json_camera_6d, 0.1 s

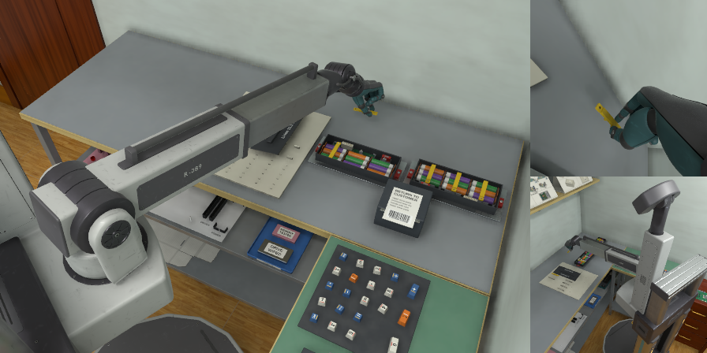R 321 -201 1464, 41 73 55, 47 -68 56, 0, tips 15 40 122, 15 65 122, 6 34 80, -9 30 71, -18 31 64. Base. Camera 1030, -2 -68 -73
{"arm": {"position": [0.321, -0.201, 1.464], "rotation": [-0.782, -0.029, 0.623, 0.472, -0.681, 0.560], "gripper": 0.000, "thumb": [0.015, 0.040, 0.122], "index": [0.015, 0.065, 0.122], "middle": [0.006, 0.034, 0.080], "ring": [-0.009, 0.030, 0.071], "little": [-0.018, 0.031, 0.064]}, "base": [0.000, 0.000, 0.000]}

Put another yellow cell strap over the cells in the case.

{"arm": {"position": [0.333, -0.178, 1.443], "rotation": [-0.618, -0.167, 0.768, 0.702, -0.557, 0.443], "gripper": 0.001, "thumb": [0.015, 0.044, 0.121], "index": [0.016, 0.062, 0.122], "middle": [0.006, 0.034, 0.079], "ring": [-0.009, 0.029, 0.070], "little": [-0.017, 0.031, 0.064]}, "base": [0.000, 0.000, 0.000]}
